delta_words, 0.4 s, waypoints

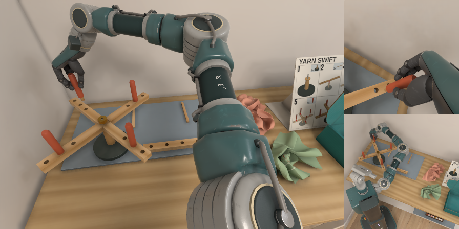R -326 321 485, 0 100 0, -100 0 -10, 12, tips 15 33 125, 24 59 125, 6 60 126, -10 43 56, -22 42 51. Base. Head -58 43. Camera 555, 0 69 73, 100 0 0

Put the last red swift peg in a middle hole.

R left 26 down 12 away 9 tipaway 0 close 11t501516495i498492497m500492497r500500500l501499501 B500500500
